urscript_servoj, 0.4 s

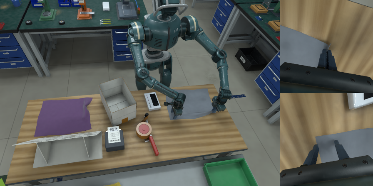R joints 69 7 -90 55 74 -78 -34, 540 -43 26, -1 -2 -100, -99 12 1, 48. L joints 72 28 -91 48 -96 73 103, 594 274 34, 0 0 -100, 99 -13 0, 3. Torso joints 445. Base. Camera 1110 -546 1167, -58 22 -79, 29 96 5
servoj([1.2092, 0.1251, -1.5678, 0.9610, 1.2927, -1.3563, -0.5852]) # right
rq_move(144) # right
servoj([1.2587, 0.4897, -1.5811, 0.8367, -1.6727, 1.2684, 1.8012]) # left
rq_move(249) # left
set_torso([0.445])
set_base([0.000, 0.000, 0.0000])

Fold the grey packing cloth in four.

servoj([1.1930, 0.1226, -1.5717, 0.9559, 1.2833, -1.3421, -0.5842]) # right
rq_move(121) # right
rq_move(242) # left
set_base([0.000, 0.000, -0.0001])
